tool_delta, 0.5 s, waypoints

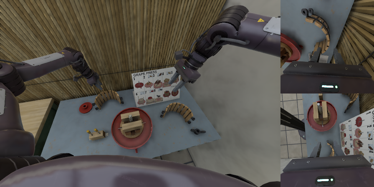R 168 349 328, -37 93 -8, -23 -1 97, 41. L -310 536 500, 26 96 8, -32 1 95, 41. Base. Camera 734, 0 78 62, 100 0 0

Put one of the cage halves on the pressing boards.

R500499500 L506507602499500499500 B500500500
